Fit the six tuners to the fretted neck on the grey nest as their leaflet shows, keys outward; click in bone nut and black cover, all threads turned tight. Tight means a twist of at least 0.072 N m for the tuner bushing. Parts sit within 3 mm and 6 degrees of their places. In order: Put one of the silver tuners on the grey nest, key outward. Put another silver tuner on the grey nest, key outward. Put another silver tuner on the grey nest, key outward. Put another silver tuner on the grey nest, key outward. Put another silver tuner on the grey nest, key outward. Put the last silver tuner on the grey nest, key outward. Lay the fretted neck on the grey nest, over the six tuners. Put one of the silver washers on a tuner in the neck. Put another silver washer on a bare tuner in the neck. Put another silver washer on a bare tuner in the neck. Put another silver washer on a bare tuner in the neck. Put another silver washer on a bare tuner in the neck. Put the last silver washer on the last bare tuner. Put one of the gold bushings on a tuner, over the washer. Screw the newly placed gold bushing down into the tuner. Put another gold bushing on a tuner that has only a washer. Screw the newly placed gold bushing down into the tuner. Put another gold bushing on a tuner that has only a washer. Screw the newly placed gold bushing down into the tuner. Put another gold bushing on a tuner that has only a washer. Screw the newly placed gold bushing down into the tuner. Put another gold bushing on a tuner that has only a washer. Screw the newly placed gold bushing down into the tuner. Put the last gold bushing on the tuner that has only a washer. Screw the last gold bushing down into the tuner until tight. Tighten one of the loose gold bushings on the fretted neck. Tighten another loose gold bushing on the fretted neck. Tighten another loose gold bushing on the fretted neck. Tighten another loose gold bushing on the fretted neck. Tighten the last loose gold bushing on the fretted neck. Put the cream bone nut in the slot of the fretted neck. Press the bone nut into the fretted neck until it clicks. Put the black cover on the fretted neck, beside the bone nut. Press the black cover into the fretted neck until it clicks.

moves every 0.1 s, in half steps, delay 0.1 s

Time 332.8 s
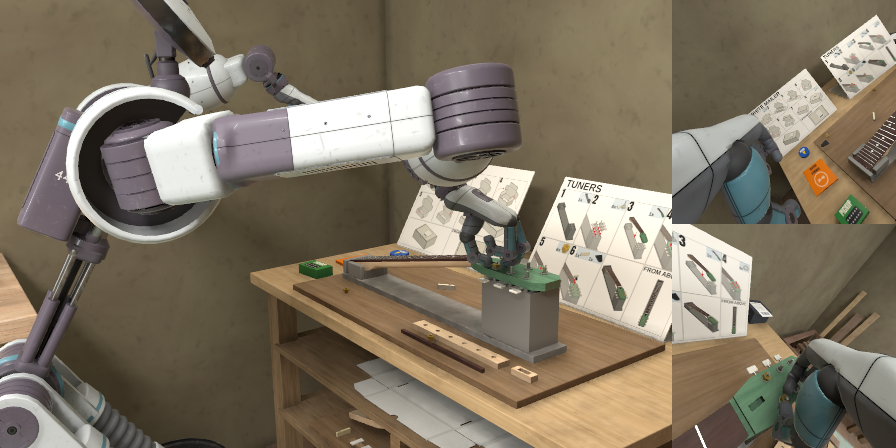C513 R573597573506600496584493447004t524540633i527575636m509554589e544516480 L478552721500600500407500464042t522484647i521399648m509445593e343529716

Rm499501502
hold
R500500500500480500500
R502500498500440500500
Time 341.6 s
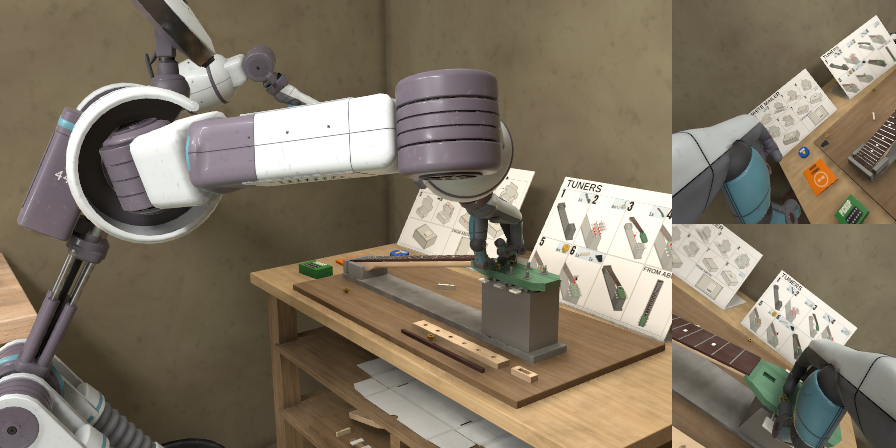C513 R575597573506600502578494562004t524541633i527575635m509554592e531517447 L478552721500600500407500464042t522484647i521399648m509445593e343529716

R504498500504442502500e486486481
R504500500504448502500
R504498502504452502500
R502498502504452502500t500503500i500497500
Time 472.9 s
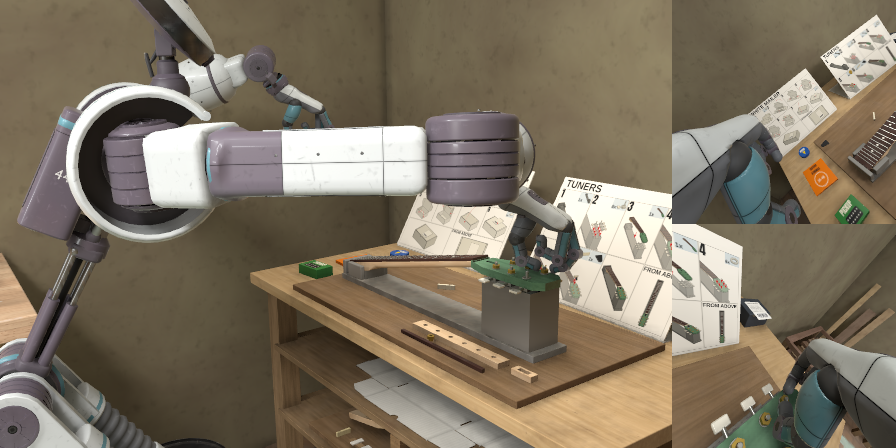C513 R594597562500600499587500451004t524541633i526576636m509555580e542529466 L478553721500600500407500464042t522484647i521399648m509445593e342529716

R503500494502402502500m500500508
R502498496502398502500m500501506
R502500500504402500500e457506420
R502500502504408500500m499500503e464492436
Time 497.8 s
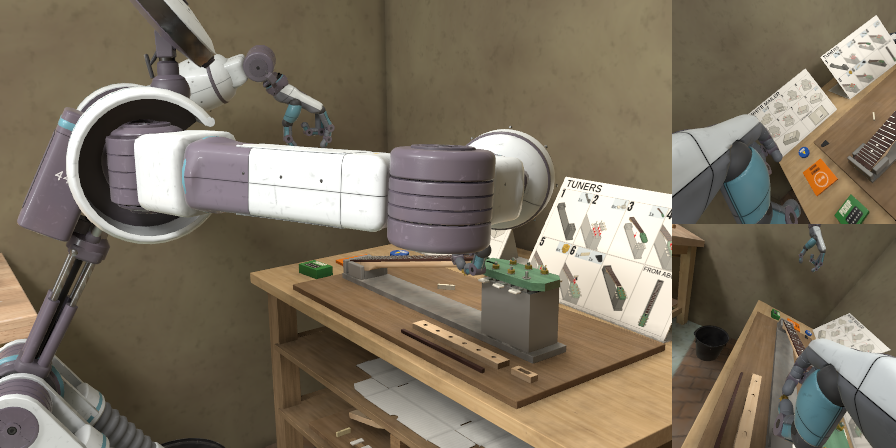C513 R561596568498600507473493596000t524544633i527572635m509555582e528535439 L478552721500600500407500464042t522484647i521399648m509445593e343529716

R582462461498516500500e496488496
R578466461498516500500e496488496
R565478468500514498500e498492498
R550496476500512498500e500498500
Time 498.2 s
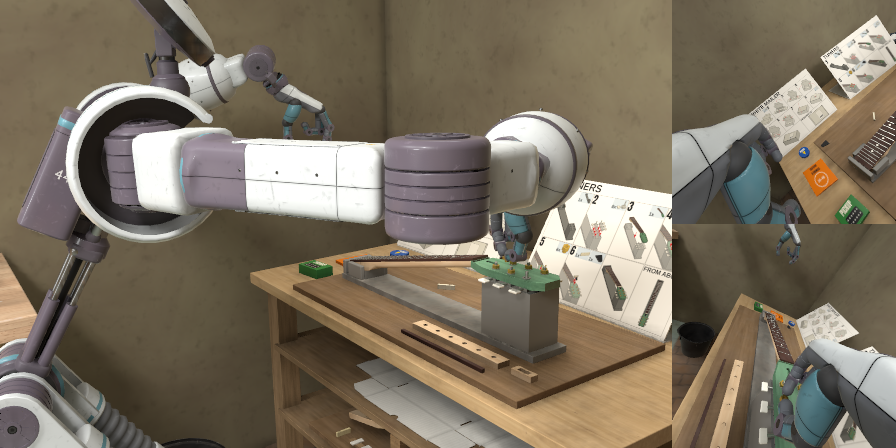C513 R579588560498600507485492599000t524544633i527572635m509555582e527532438 L478552721500600500407500464042t522484647i521399648m509445593e342529716

R527514488500510498500
R508528497
R500522500
R500508500
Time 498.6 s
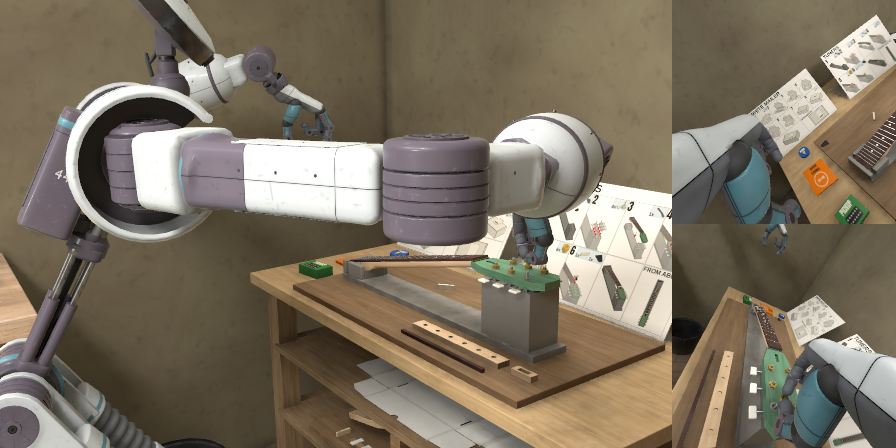C513 R586590556499600508492492599000t524544633i527572635m509555582e526533437 L478553721500600500407500464042t522484647i521399648m509445593e342529716

hold
R498500500498502500500
hold
R500498500500500500500
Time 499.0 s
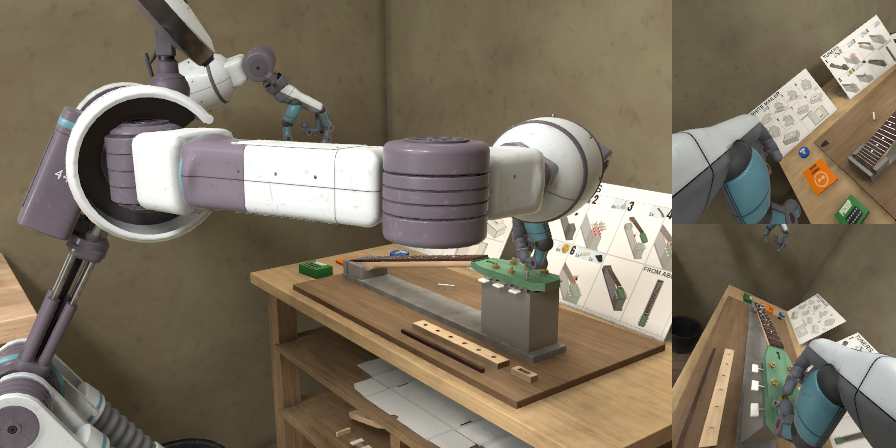C513 R586591556499600507492493599000t524544633i527572635m509555582e526533437 L478552721500600500407500464042t522484647i521399648m509445593e342529716

R500500500
hold
hold
hold
R500500502501500506500
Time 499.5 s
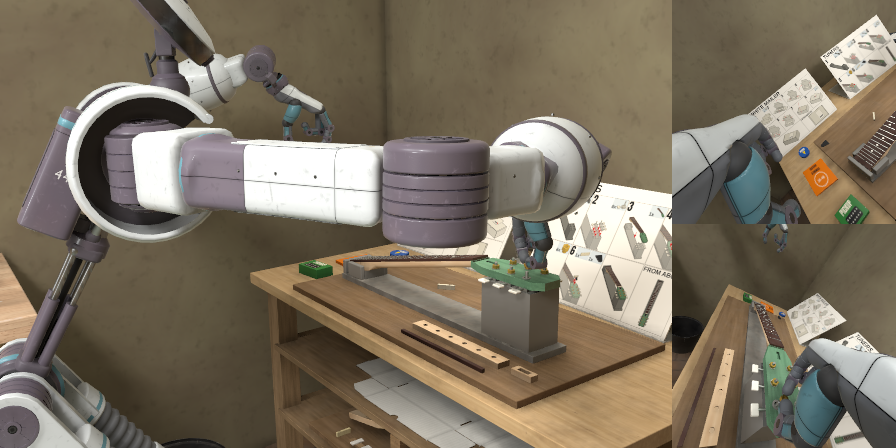C513 R585591556499600507492493599000t524544633i527572635m509555582e526533437 L478552721500600500407500464042t522484647i521399648m509445593e342529716

R500502504501500510500
hold
hold
R500504500
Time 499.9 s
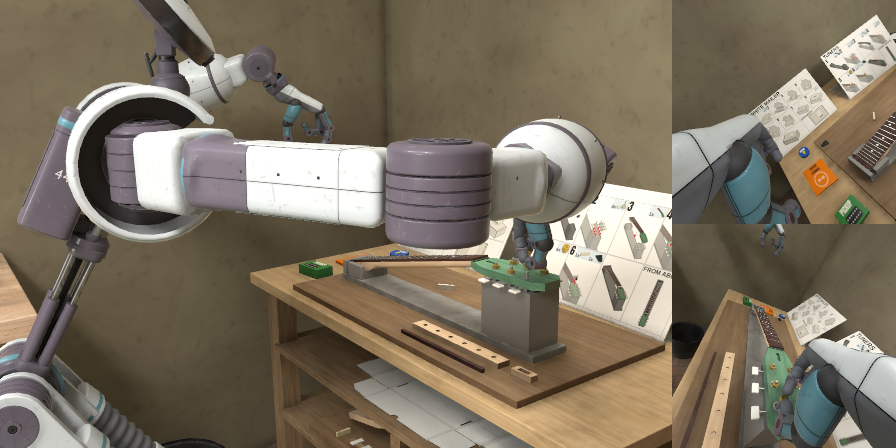C513 R585592557495600508492492599000t524544633i527572635m509555582e527533438 L478553721500600500407500464042t522484647i521399648m509445593e342529716

R498506500
R498508500
R500508500
hold
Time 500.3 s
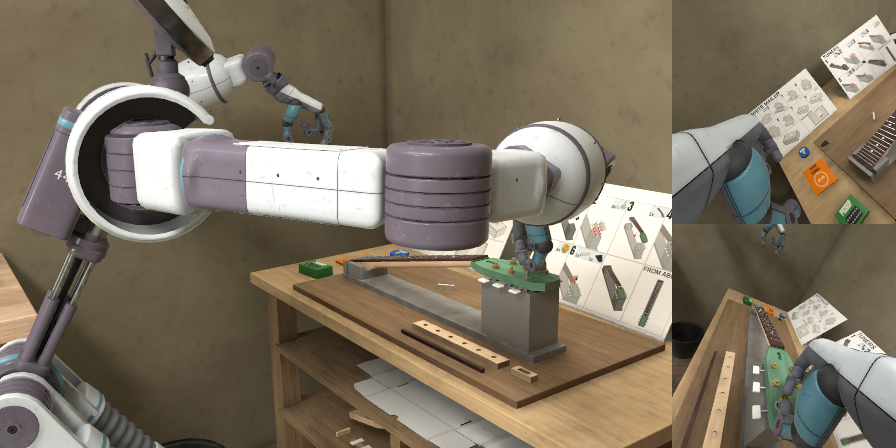C513 R585593557495600508492492599000t524544633i527572635m509555582e527534438 L478552721500600500407500464042t522484647i521399648m509445593e342529716

hold
R500500498
R500496498
hold
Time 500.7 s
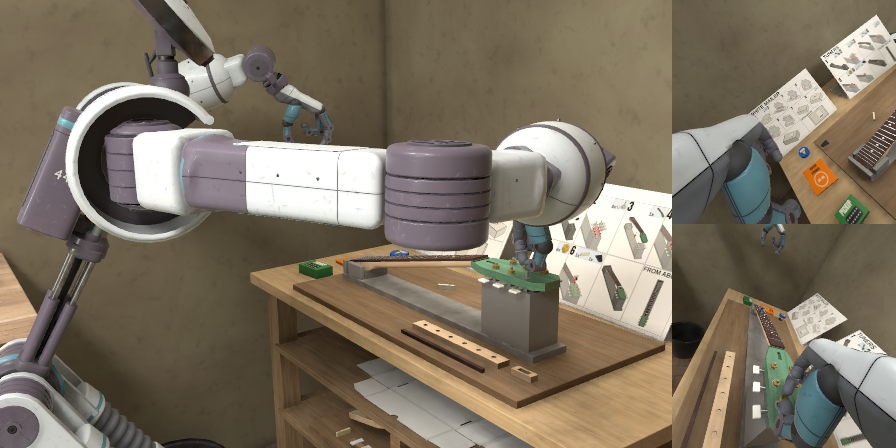C513 R585593557495600508492492599000t524544633i527572635m509555582e527534438 L478553721500600500407500464042t522484647i521399648m509445593e342529716

R502496500
hold
R500500500
hold
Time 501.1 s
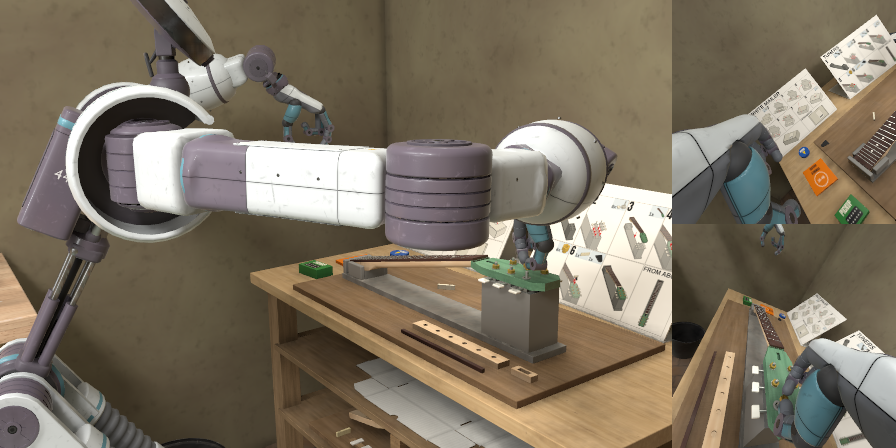C513 R585592557495600508492492599000t524544633i527572635m509555582e527534438 L478552721500600500407500464042t522484647i521399648m509445593e342529716

R500504500
R500506500
R500508500
hold
